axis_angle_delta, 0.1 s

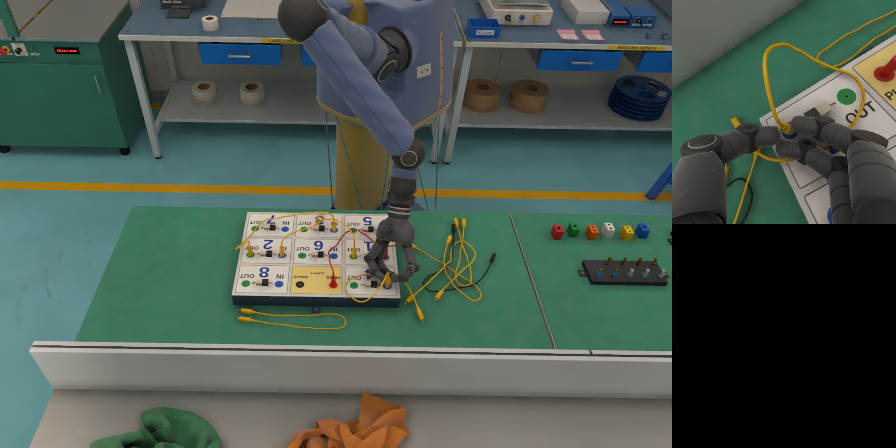R 599 -737 66, 33 -48 -82, -94 -20 -26, 2, tips 0 -16 158, 15 17 161, -15 1 157. Base. Camera 1166 -1551 1194, -50 53 -68, 71 70 2

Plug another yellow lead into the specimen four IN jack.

position: 0.0 0.0 0.0; gripper: 2.1; thumb: 0.0 -0.8 0.1; index: 0.0 0.6 -0.1; middle: 0.0 1.7 0.2
base: 0.0 0.0 0.0
